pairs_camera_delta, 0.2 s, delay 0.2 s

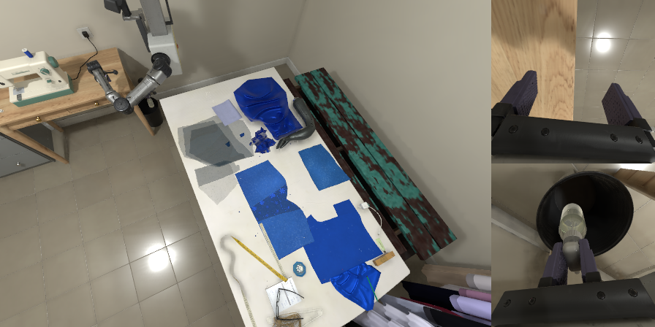R -997 -690 2090, -17 42 89, -17 88 -45, 20. L -1049 -596 1563, -8 39 92, 27 90 -36, 94. Base. Camera 2129, 8 -39 -92

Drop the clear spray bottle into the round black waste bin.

R: position x=-23 y=+45 z=+88 rotation rx=+1.0 ry=+2.3 rz=-0.8 grip=-20 | L: position x=+0 y=+0 z=+0 | base forward=+0 left=+0 turn_left=+0.0
